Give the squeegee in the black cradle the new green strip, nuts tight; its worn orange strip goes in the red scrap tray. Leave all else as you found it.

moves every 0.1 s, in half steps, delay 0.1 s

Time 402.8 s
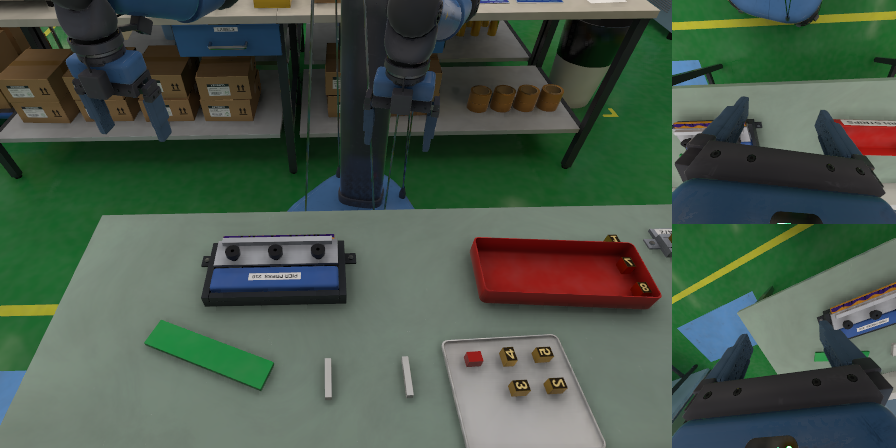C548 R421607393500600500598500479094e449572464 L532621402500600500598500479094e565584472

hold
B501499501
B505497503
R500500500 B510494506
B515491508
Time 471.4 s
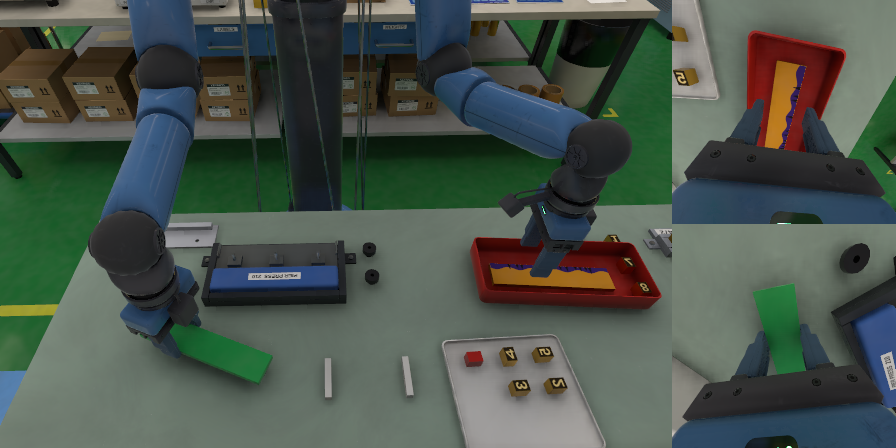C548 R443651326499600500537500593044e438588406 L584644355500600500507500600055e552597427

R527446554500494500500 L408488500500498500500
R538474578500486500500 L401496500500496500500
R545490591502476499500 L398498499501496502500
R547496594502468499500 L399500501501496502500
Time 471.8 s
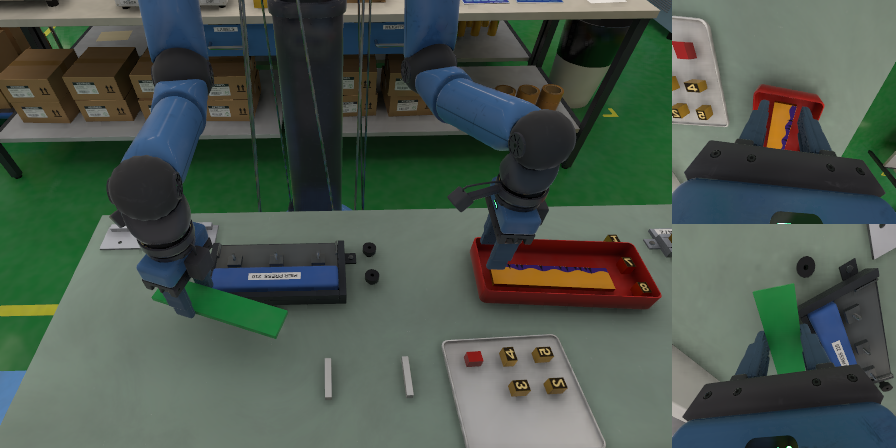C548 R450644338499600499530501595044e439593415 L566642355501600500505500600042e547598431

R549500593502464499500 L398500499500496500500
R549502593500464500500 L398500499498496501500
R546504592500472500500 L400500498499496503500
R544506586502482499500 L400500498501494502500
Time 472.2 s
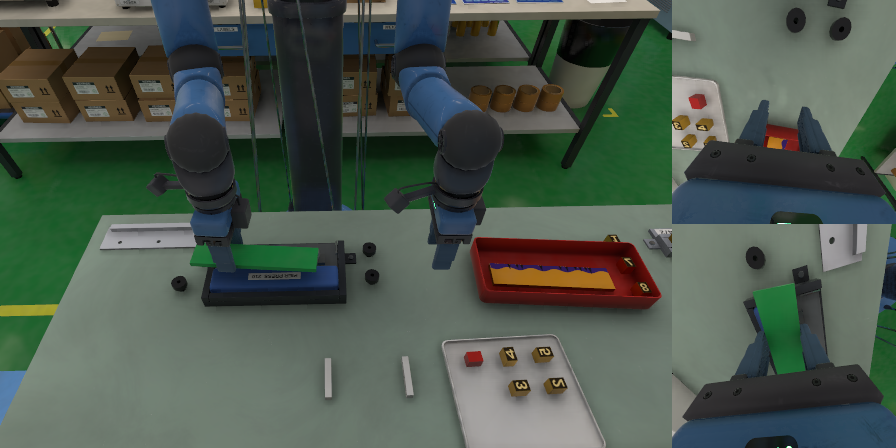C548 R461644361499600499502501600044e439599437 L541642355500600500502500600042e542599433

R533518567 L401504497
R523530545502498499500 L408512497498498501500
R512528521 L433530497498498501500
R503518505 L461544500
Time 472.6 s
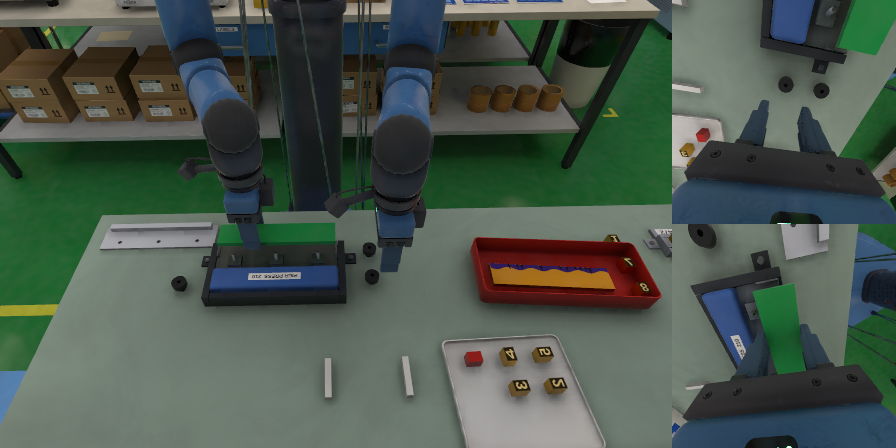C548 R467649371499600500499500600044e437600445 L522646355501600500499500600042e538599432

R500512500 L483542500
R501510502 L496530501
L500516500
R500502500 L500506500
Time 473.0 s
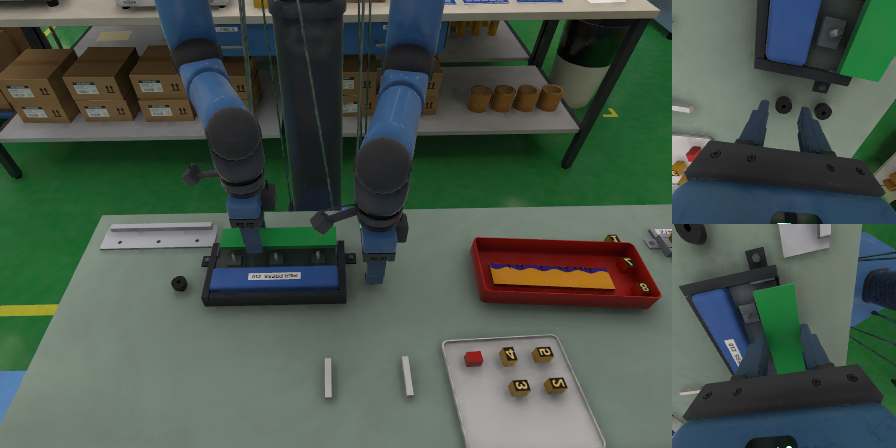C548 R467651372499600500499500600044e437600445 L519653355500600500499500600042e538599432

hold
hold
hold
R497504499
R493510500499498498500 L501500502
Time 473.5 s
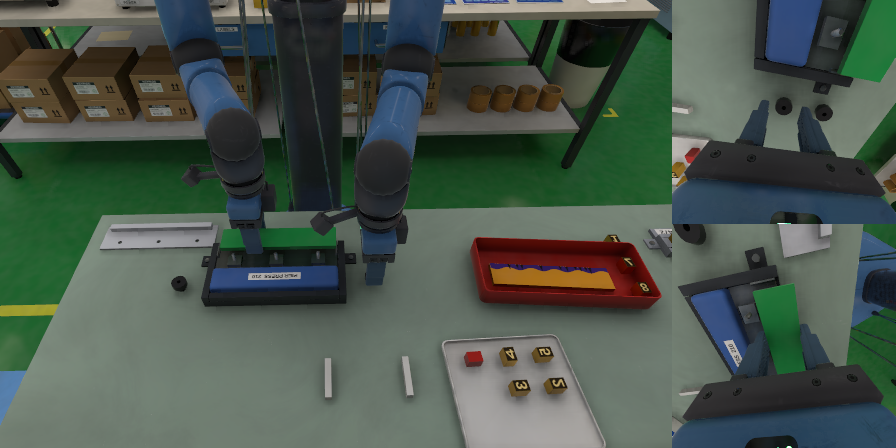C548 R467651371500600500499500600044e437600445 L519653355500600500499500600042e538599432

R494512502
R498512501
R502510499
R501506497
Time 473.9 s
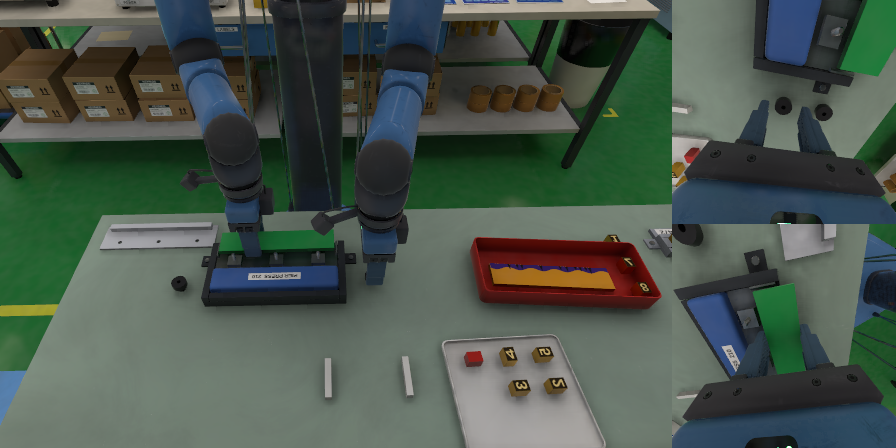C548 R466654371500600500498500600044e436600446 L519653355500600500499500600042e538599432

R499502496
R500500493500500500512
hold
hold
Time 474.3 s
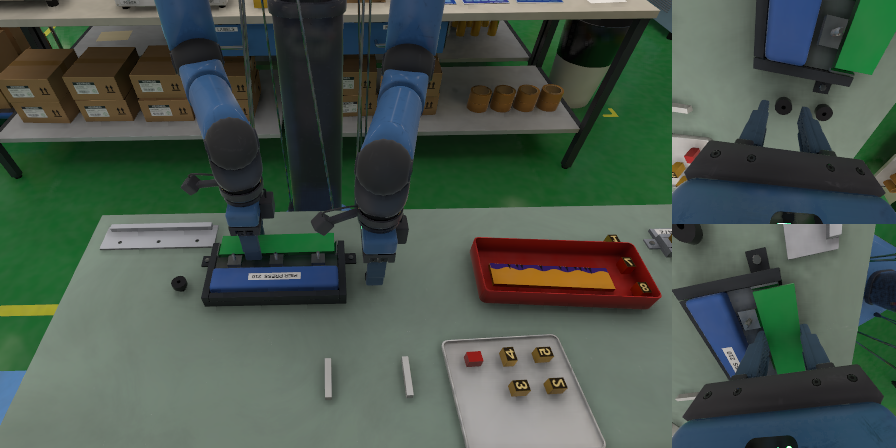C548 R466655370500600500498500600045e437600445 L520653355500600500499500600042e538599432

R500500500
hold
hold
hold
R500492500
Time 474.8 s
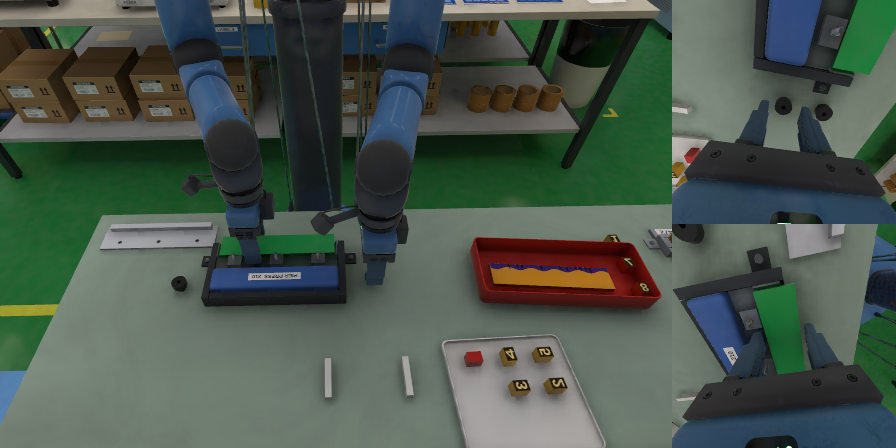C548 R466655370500600500498500600056e437600445 L519653355500600500499500600042e538599432

R500484500
R500472500
R497462502
R477464509
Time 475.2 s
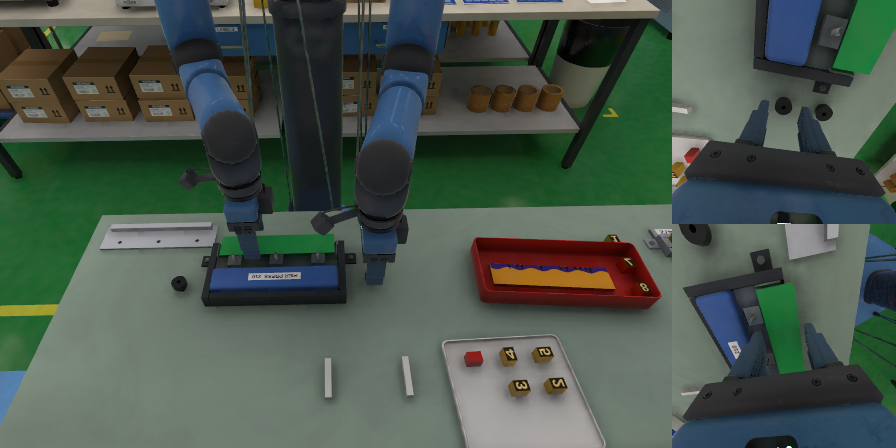C548 R466649370500600500498500600056e437600444 L519653355500600500499500600042e538599432

R451474517500502500478
R423486526
R403494532
R394498536
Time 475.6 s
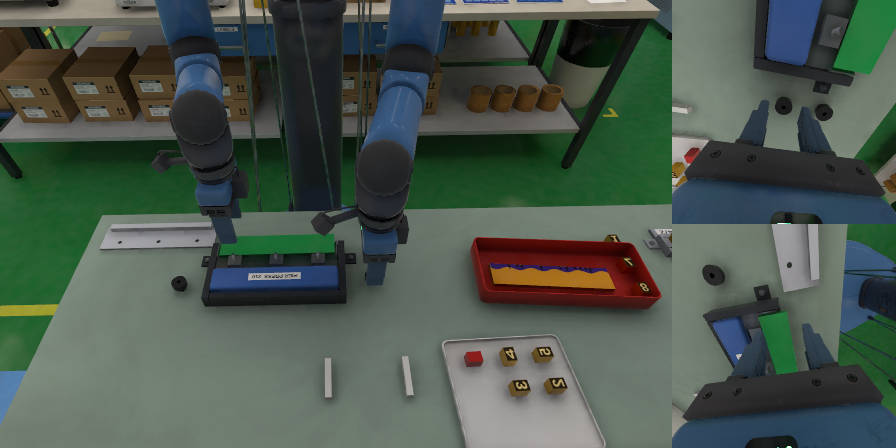C548 R450645375501600500499500600037e434601453 L520653355500600500499500600042e538599432

R394500536
R395500535
R397502534
R411510529
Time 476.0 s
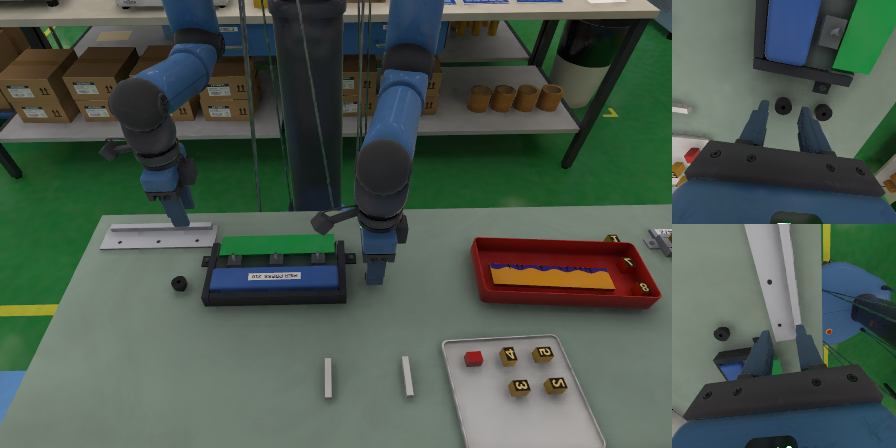C548 R430645382501600499499501600034e435600461 L519653355500600500499500600042e538599432

R428518522
R456524513
R478528507
R492520503
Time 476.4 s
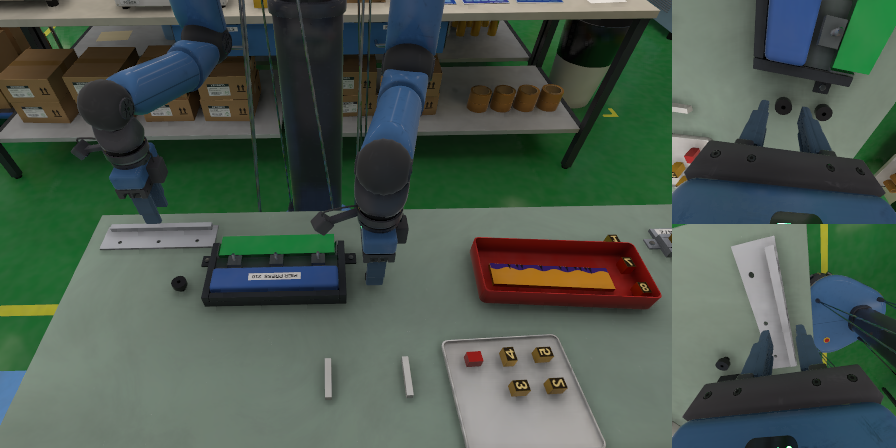C548 R417650387501600499499501600034e438600464 L519653355500600500499500600042e538599432

hold
hold
hold
R513502501 L500502500
R530504501501500502500 L499504498
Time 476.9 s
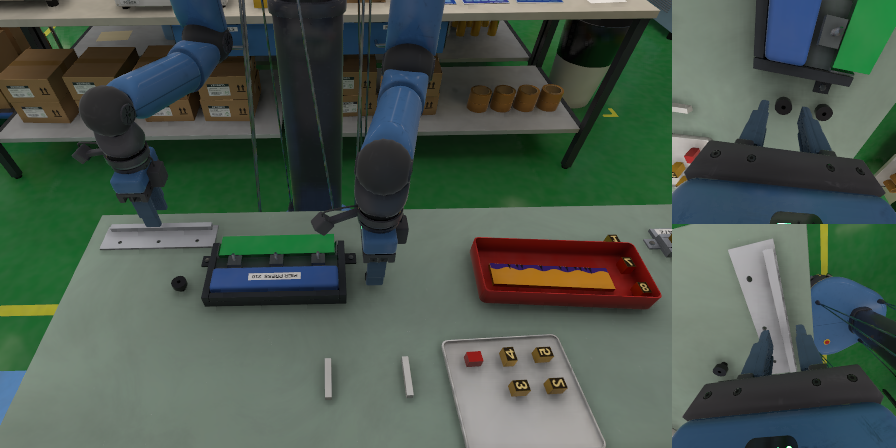C548 R417651387500600499499501600034e438600464 L520653355500600500499500600042e538599432

R553506503 L501510497
R572508502 L502514499
R569518502 L501514502
R554526502 L501512502
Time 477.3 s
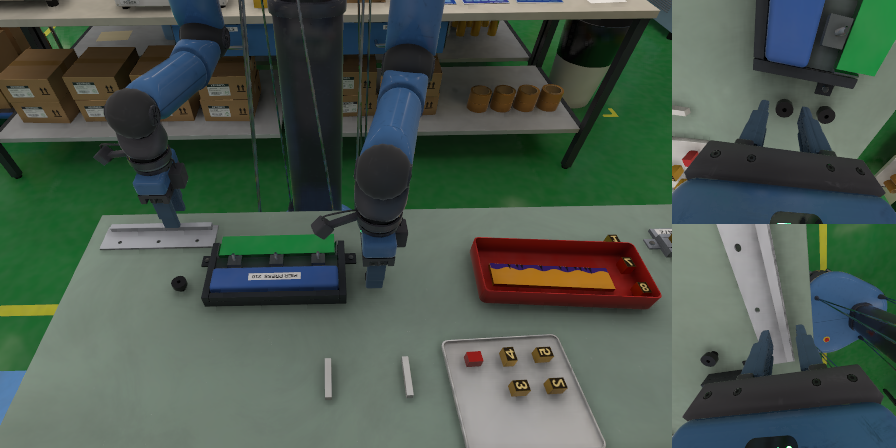C548 R429653387499600500498500600034e435599467 L520655354500600500499500600042e538599432

R530526501 L500510500
R510524500 L499508498
R503516501
R500510500 L500502500
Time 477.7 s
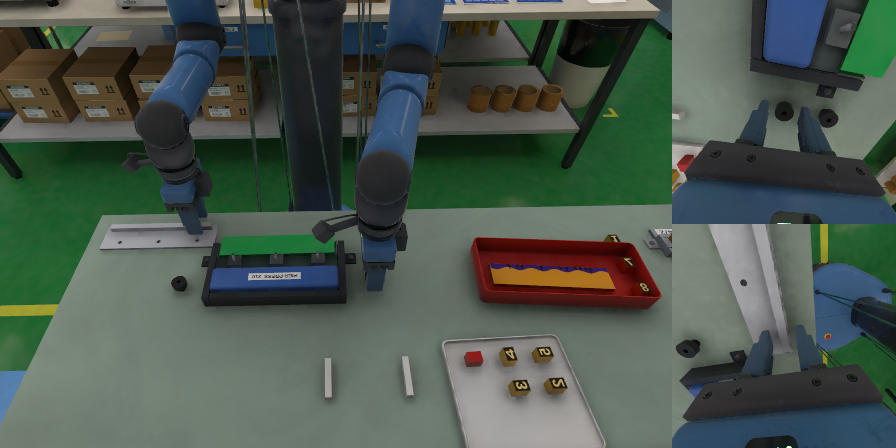C548 R435659387499600500499500600034e434599467 L520658354500600500499500600042e538599432

hold
R500500500
hold
R500500500500500500466 L498500501501500502460
L498500501501500502460
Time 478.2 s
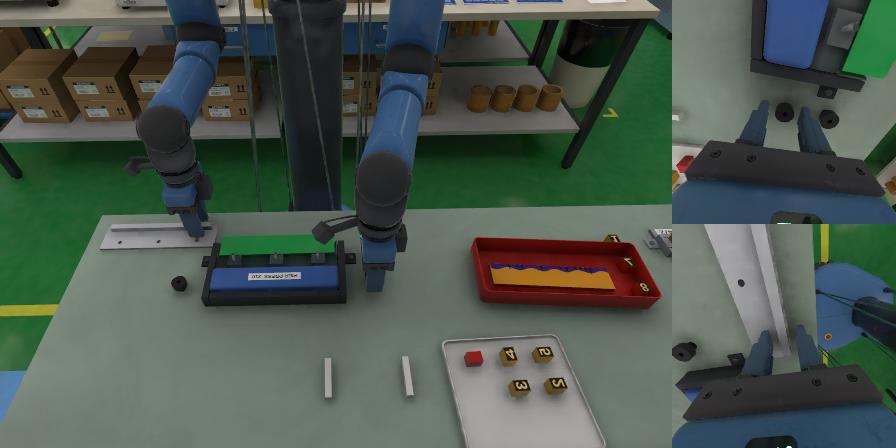C548 R435659387499600500499500600034e434599467 L520658354500600500499500600042e538599432

L500500500500500500460
hold
hold
L500498500500500500472
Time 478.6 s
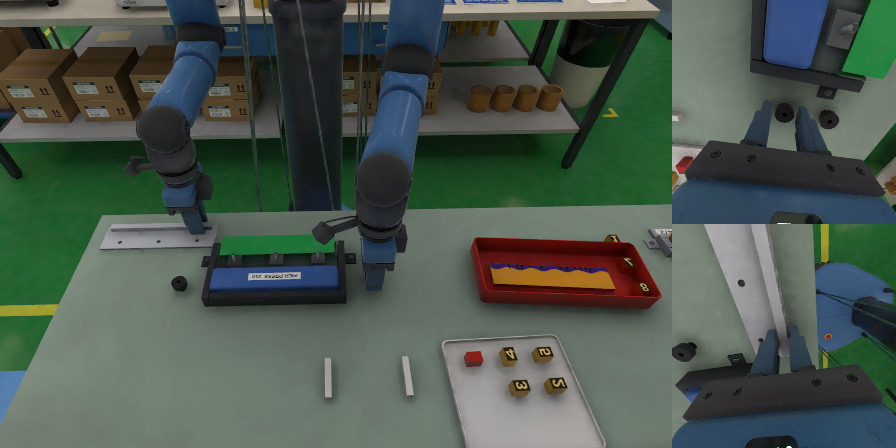C548 R435660387499600500499500600012e434599467 L519658354500600500499500600028e538599432

hold
hold
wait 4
R500488500
R500476500
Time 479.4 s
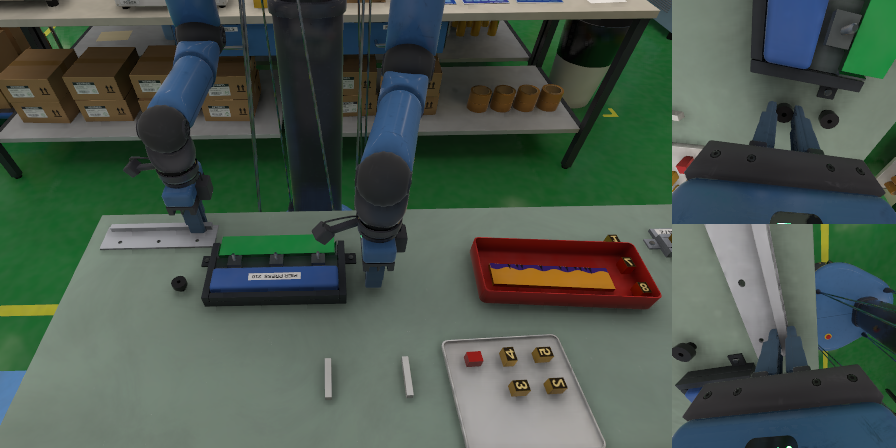C548 R435660387499600500499500600012e434599467 L519658354500600500499500600023e538599432

R500454500 L501500502
R503436501
R517434493
R536444485
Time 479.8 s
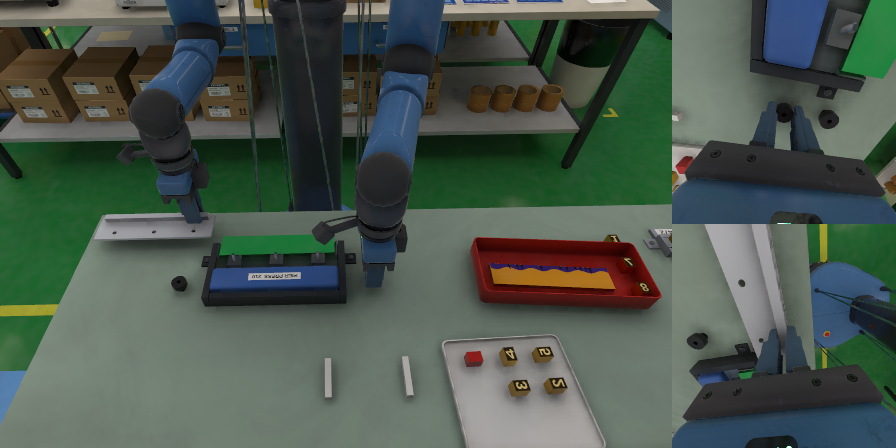C548 R435650387500600500499500600012e434599467 L520658355500600500499500600023e538599432

R561464476
R580484468
R589496464
R592498461
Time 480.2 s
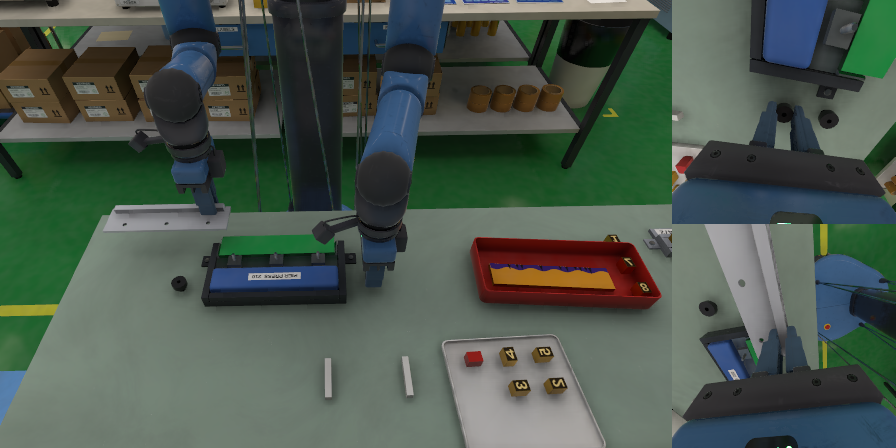C548 R447642382499600500499500600012e433600459 L520658355500600500499500600023e538599432

R591498463
R586500466
R573504472
R557506478
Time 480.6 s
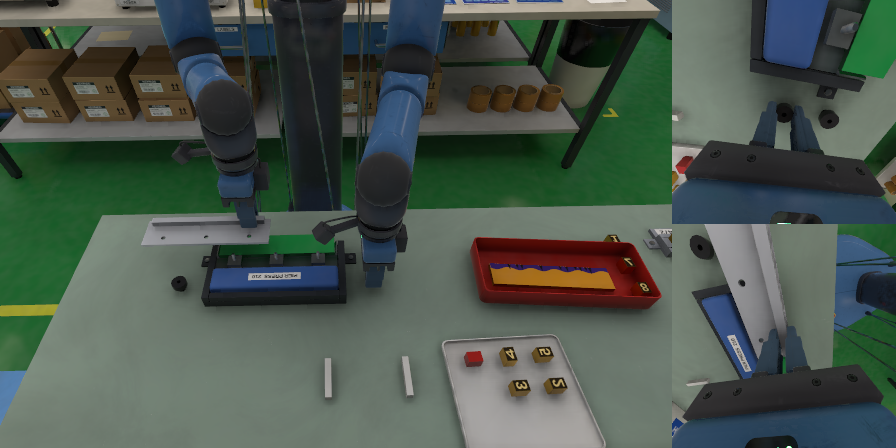C548 R469643373499600500499500600012e438600444 L520658355500600500499500600023e538599432

R536512485
R519516492
R508510497
R502504499
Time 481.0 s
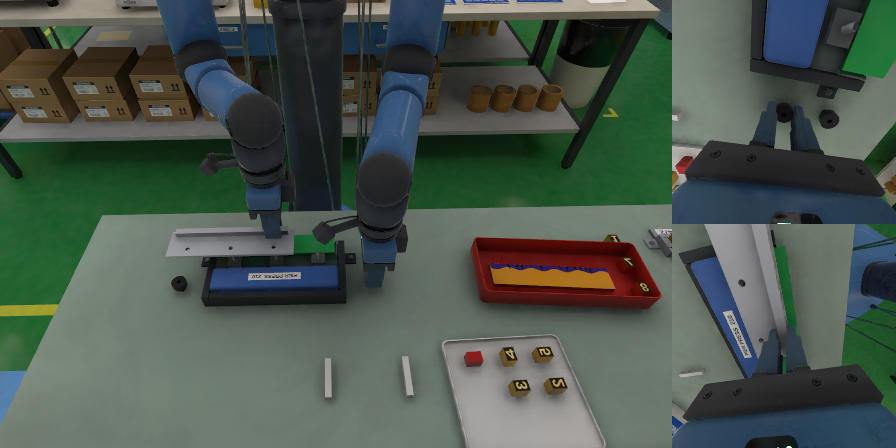C548 R476646371500600500499500600012e440600440 L520658354500600500499500600023e538599432

hold
hold
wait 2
R498500501
R498504501
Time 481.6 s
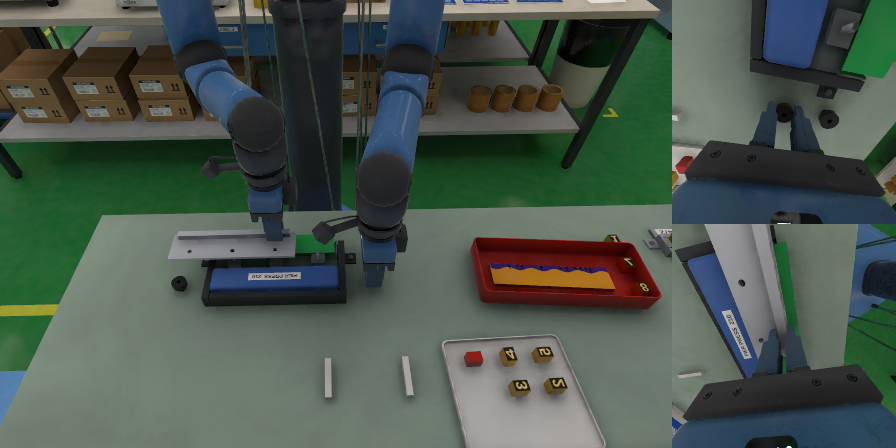C548 R476646370500600500499500600012e440600440 L520658355500600500499500600023e538599432

R498508501
R500512500
R500516500
R500516500
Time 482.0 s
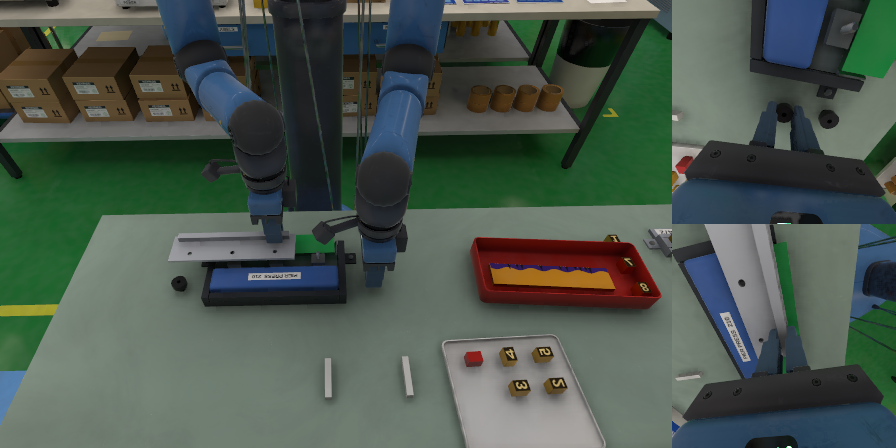C548 R476648370500600500499500600012e440600441 L520658355500600500499500600023e538599432

R498512501
hold
R500500500
hold
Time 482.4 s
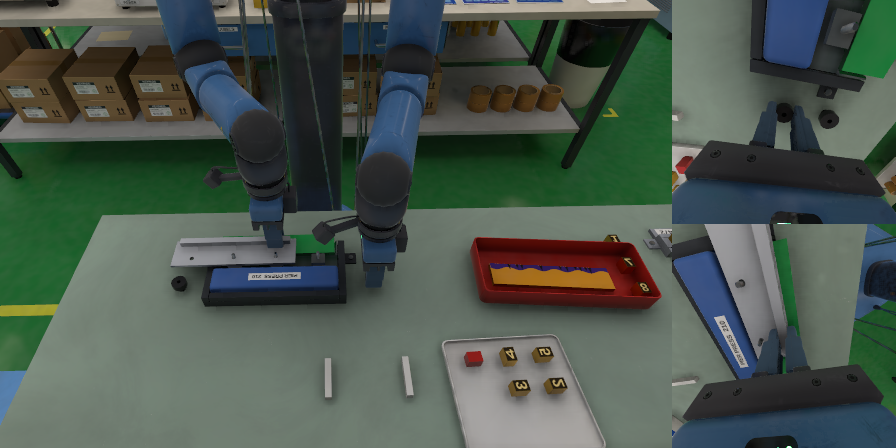C548 R476651370500600500499500600012e439600441 L520658355500600500499500600023e538599432

hold
R500498500500500500521
hold
hold
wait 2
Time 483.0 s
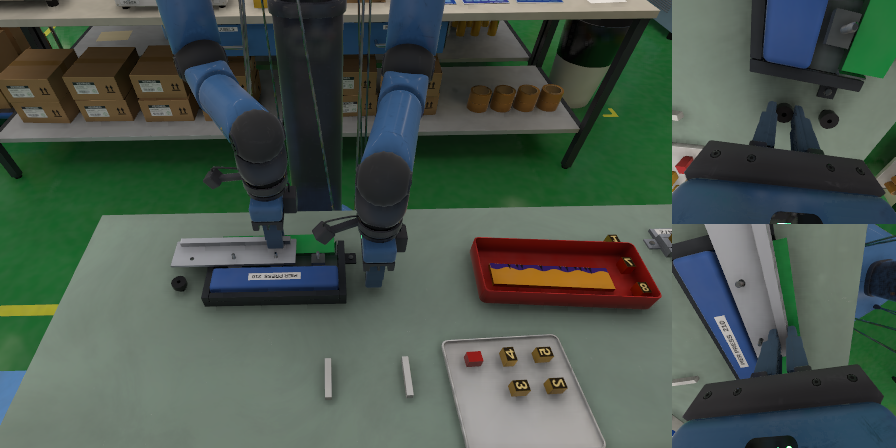C548 R476651370500600500499500600027e439600441 L520658355500600500499500600023e538599432

hold
hold
hold
R500488500 L500490500
R497476499 L498476501500498500500
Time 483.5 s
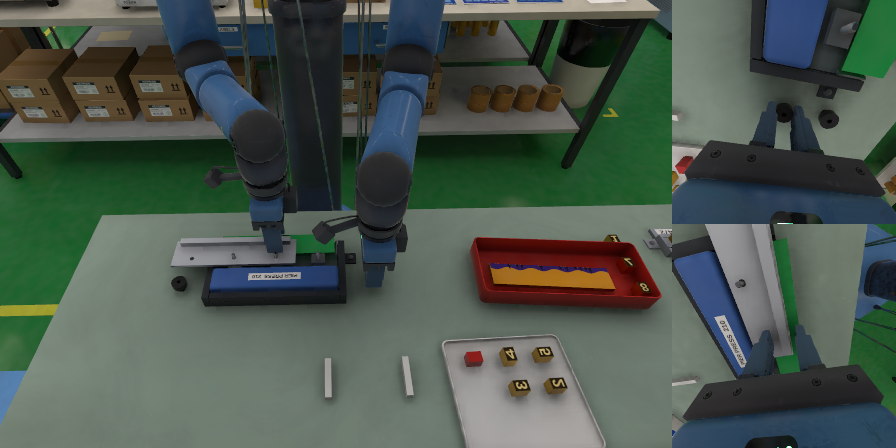C548 R476651370500600500499500600033e439600441 L520658355500600500499500600023e538599432

R483462492 L494452502500492500500
R460458484500498500510 L487432502500484500500
R432470471500488500500 L463432506500472500500
R411488461500474500500 L437448511500460500500
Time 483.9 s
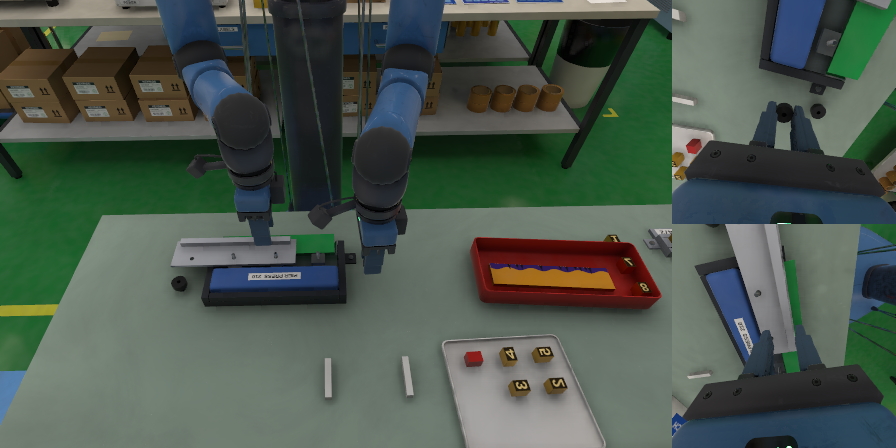C548 R470643368500600500497500600033e439600440 L517646355500600500490500599023e538599432

R400498457500452500500 L412472514502452499500
R399502455498436501500 L398492517500450500500
R401504454499428503500 L393500517500450500500
R406508458499430503500 L396500518501454502500
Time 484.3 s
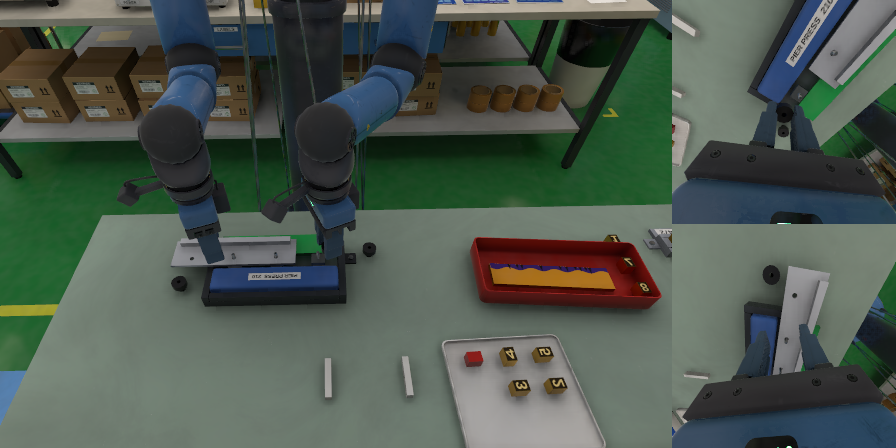C548 R446643357500600500453500588043e436599435 L495641359501600500451500587023e531597428

R428526469500444500500 L409500516499466503500
R455542480500462500500 L427504513499480503500
R476544490498480501500 L451510509501490502500
R492534496 L472512505
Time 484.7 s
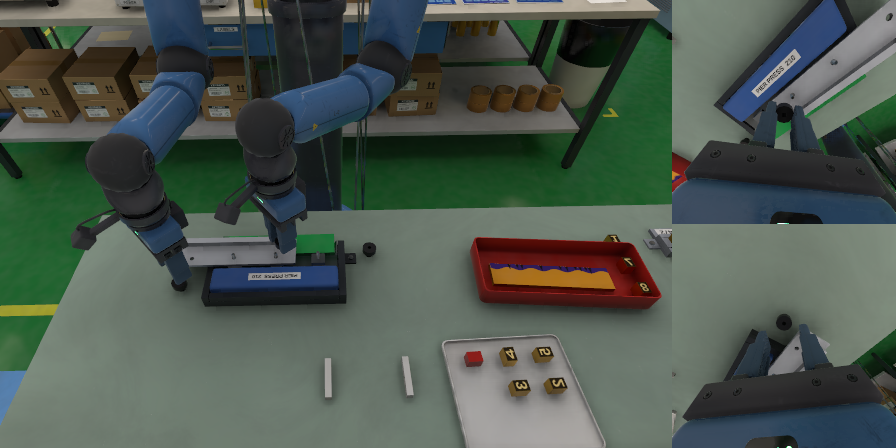C548 R434650352501600500429500570043e434599432 L478642362500600500437500577023e525596426

R500520500 L488510503
L496504501
hold
R500500500 L502500499
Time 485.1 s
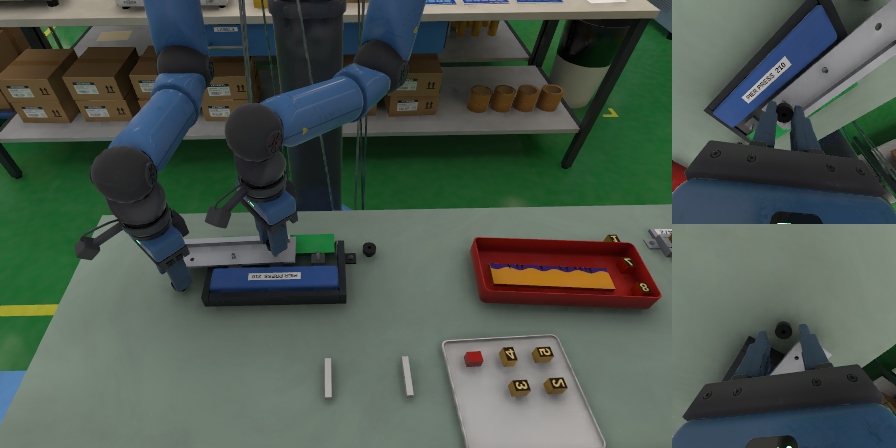C548 R434653352500600500428500570043e434599432 L477644362500600500436499577023e524596425

hold
hold
R500484500 L508494502499500498500
R502468503501502502490 L523490501
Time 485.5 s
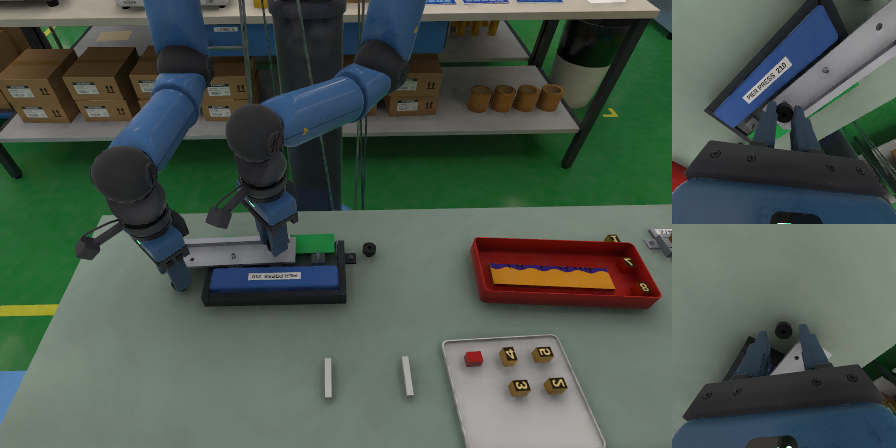C548 R434651352500600500429500570043e434599432 L477643362500600500436500577023e525596426

R515462512501512502500 L547494502
R533464524500528500500 L572498502
R555476542500548500500 L592498503
R570492554500564500500 L602498503
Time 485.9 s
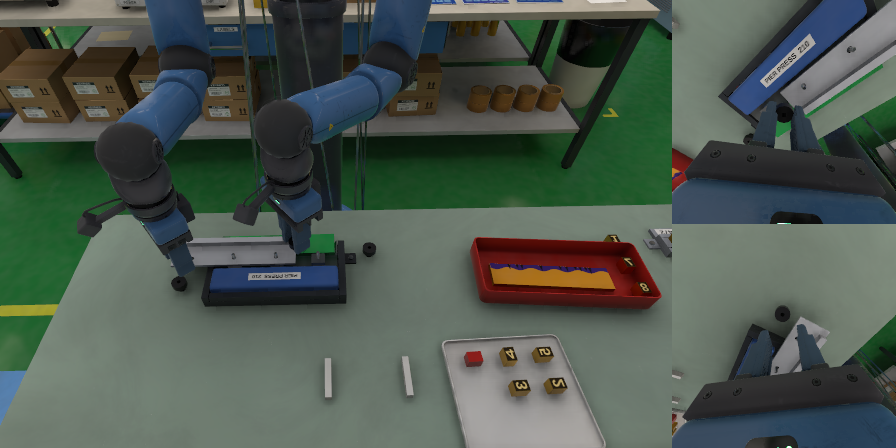C548 R441644357499600500445500584033e435599436 L492642362500600500436500577023e531598431

R574500556500570500500 L599498503
R569504555502568499500 L589500502
R553516542502554499500 L572500502
R535528527500538500500 L554500502
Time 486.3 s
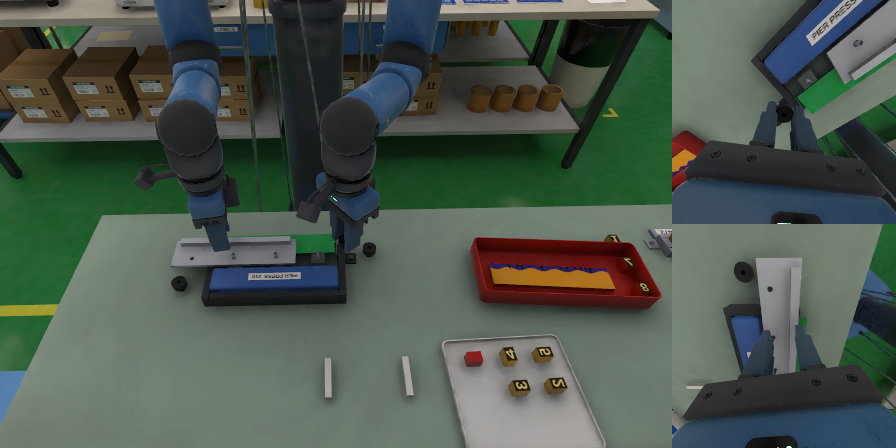C548 R455645368499600500486500599033e436600443 L510642363500600500436500577023e537599435

R519530514499520498500 L536500500
R505526507501506497468 L522500500
R500516500 L510500500
hold
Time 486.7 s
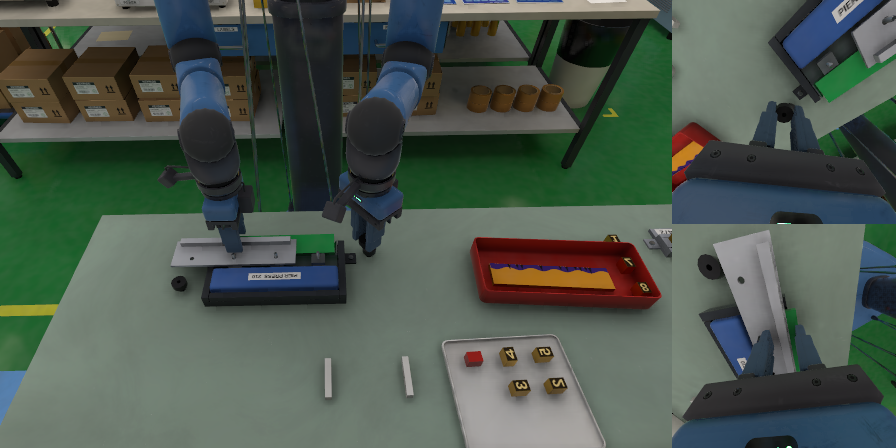C548 R458651370500600500499500600033e436600446 L517642363500600500436500577023e539600438

hold
hold
hold
hold
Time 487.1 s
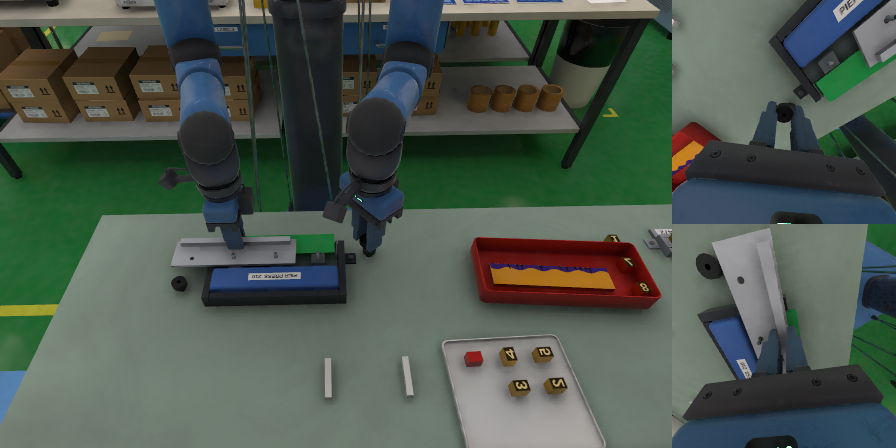C548 R458651370500600500499500600012e436600446 L517642363500600500436500577023e539600438

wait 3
R500492500
R500484500
R500474500
R504466499
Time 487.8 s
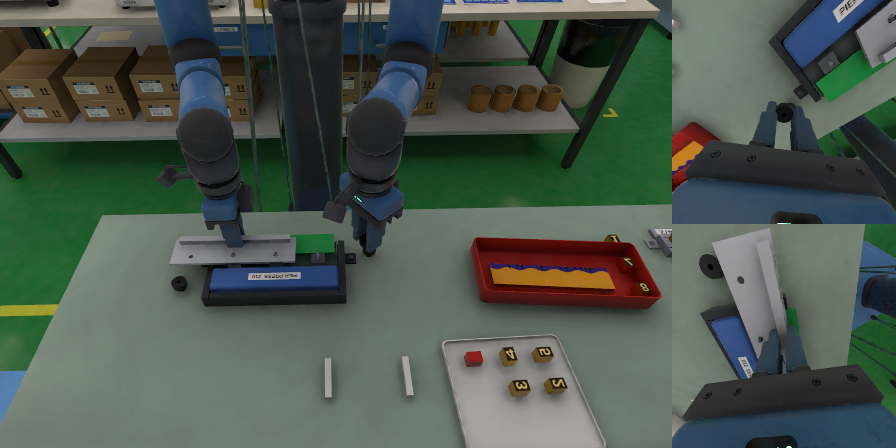C548 R458648370500600500499500600012e436600446 L517642363500600500436500577023e539600438

R529468500
R554478502
R572490502
R574498503
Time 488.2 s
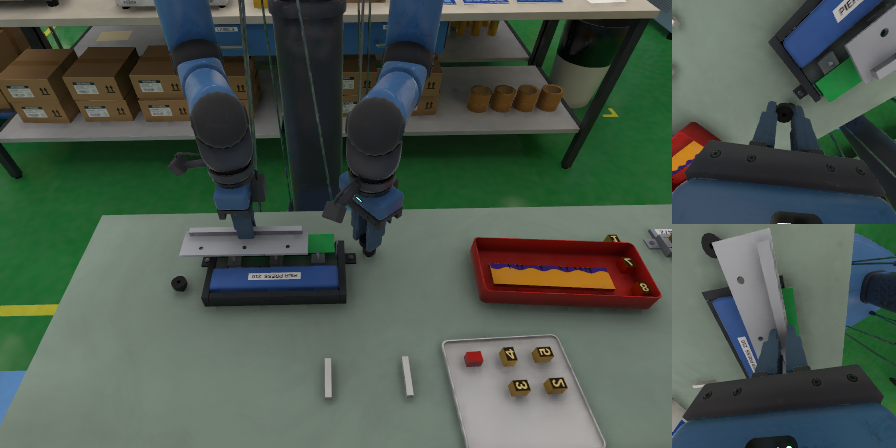C548 R466644370500600500499500600012e437600444 L517642363500600500436500577023e539600438

R559506501
R536510500
R516508502
hold
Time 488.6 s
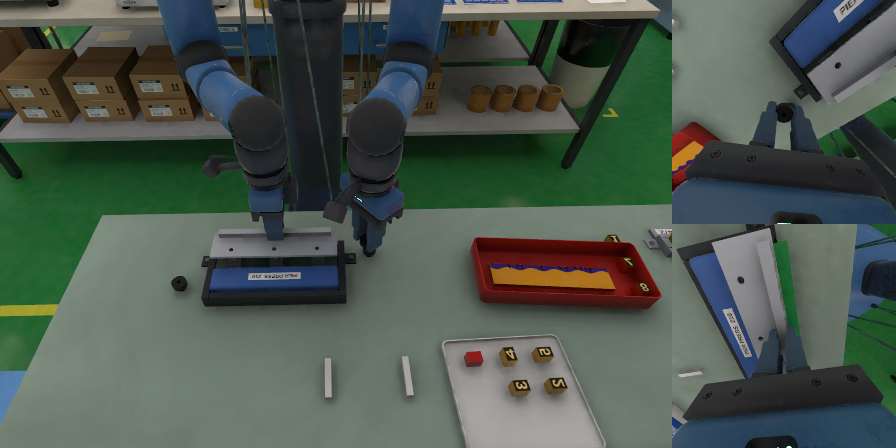C548 R477646370500600500499500600012e440600440 L517642363500600500436500577023e539600438

R498500501
hold
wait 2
R499500503
R499502503498498501500
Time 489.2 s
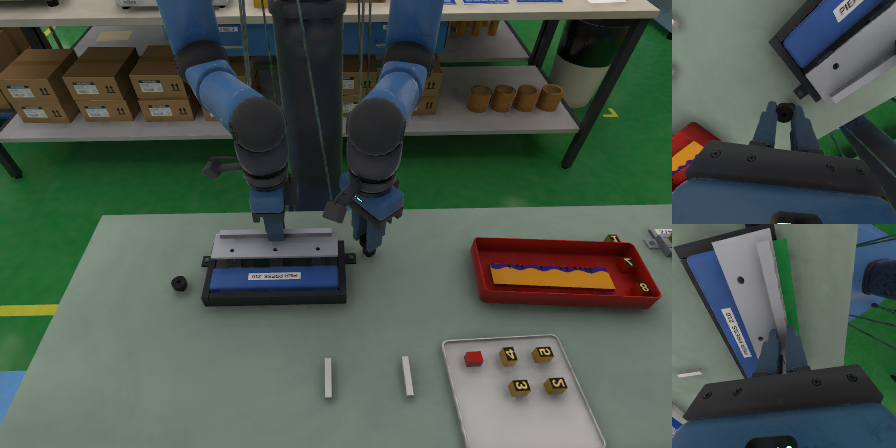C548 R477646370500600500499500600012e440600440 L517642363500600500436500577023e539600438

R498504501
R498508501
R500514500
R501518502
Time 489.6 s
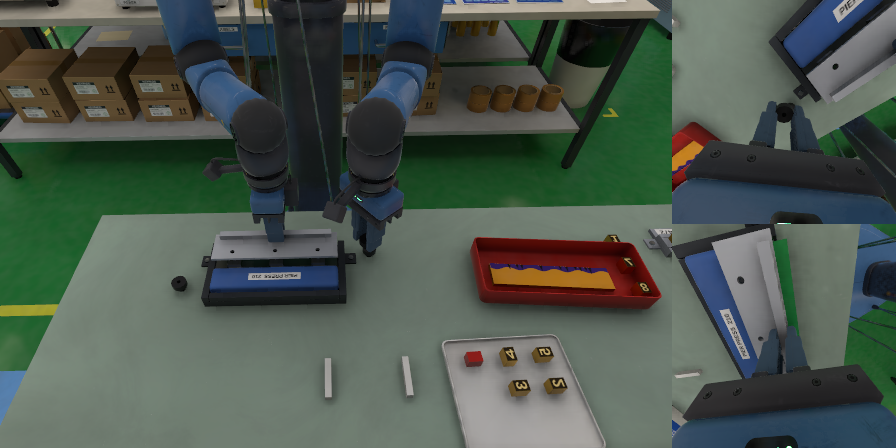C548 R477647370500600500498500600012e440600441 L517642363500600500436500577023e539600438

R501516502
R498512501
hold
R500500500
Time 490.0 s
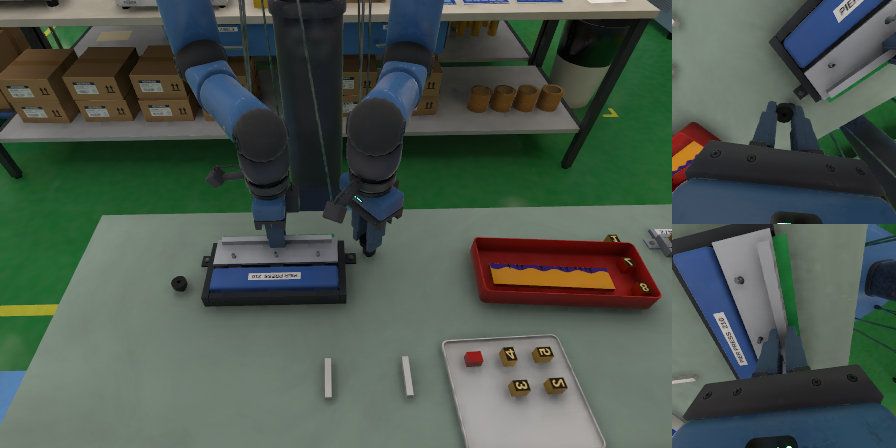C548 R477651370500600500498500600012e440600441 L517642363500600500436500577023e539600438

hold
hold
R501500502501500502521
hold
hold
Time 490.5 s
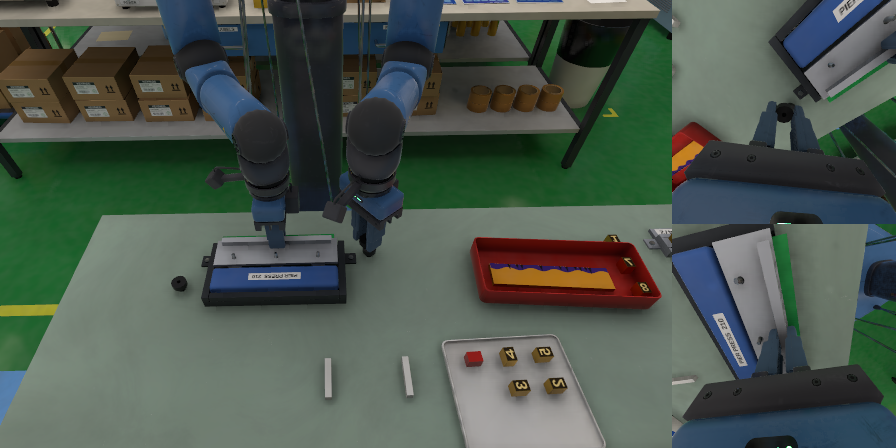C548 R477651370500600500498500600012e440600441 L517642363500600500436500577023e539600438

hold
hold
hold
hold
